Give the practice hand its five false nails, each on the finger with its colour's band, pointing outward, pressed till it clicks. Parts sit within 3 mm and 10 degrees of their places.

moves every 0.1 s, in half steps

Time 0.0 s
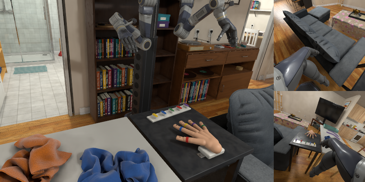C524 R497564529534592482523473407096t515488623i521606624m504606625r487607622l472604602e516565607 L634544534482589458404475490096t515512623i521394624m504394625r487393622l472396602e583540604

R499498503 L499498503
B501498498
B505492493
B510483487
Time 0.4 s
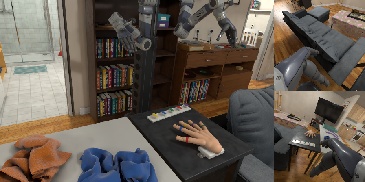C524 R495563528534592481522473406096t515488623i521606624m504606625r487607622l472604602e515565605 L632544531481589458404475491096t515512623i521394624m504394625r487393622l472396602e582540602

B514475480
L496502493 B518467474
R495504496 B521460468
B524454464
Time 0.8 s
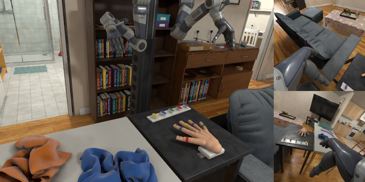C524 R479564516532592479514473405096t515488623i521606624m504606625r487607622l472604602e506565593 L616544507477589460403475499096t515512623i521394624m504394625r487393622l472396602e573540585

B527450460
B529446456
B530442454
B531440453
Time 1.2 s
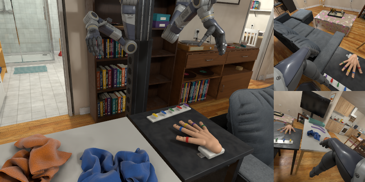C524 R451564500529592474501473404096t515488623i521606624m504606625r487607622l472604602e489565574 L585544473472589463404475513096t515512623i521394624m504394625r487393622l472396602e554540557

B531440452
B531441452
B530443454
B528446457
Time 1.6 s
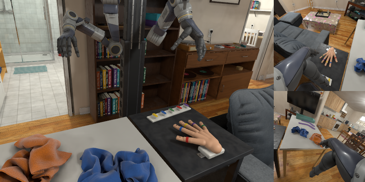C524 R419564489525592471487473405096t515488623i521606624m504606625r487607622l472604602e468565556 L548544442468589468407475526096t515512623i521394624m504394625r487393622l472396602e529540530

B526450460
B524456464
B521462469
B517469475
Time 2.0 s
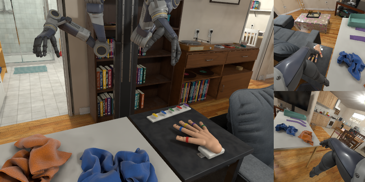C524 R397564484523592468478473406096t515488623i521606624m504606625r487607622l472604602e450565545 L521544425465589471410476535096t515512623i521394624m504394625r487393622l472396602e508540512

B513476481
B509484488
B504493494
hold
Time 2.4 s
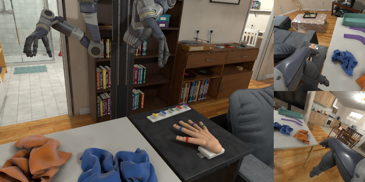C524 R387564482521592467474473407096t515488623i521606624m504606625r487607622l472604602e443565541 L509544418464589473411476539096t515512623i521394624m504394625r487393622l472396602e499540505

hold
hold
hold
hold
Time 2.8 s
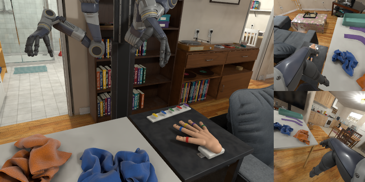C524 R388564482521592467474473407096t515488623i521606624m504606625r487607622l472604602e443565541 L510544419463589473411475539096t515512623i521394624m504394625r487393622l472396602e500540505

hold
hold
hold
hold
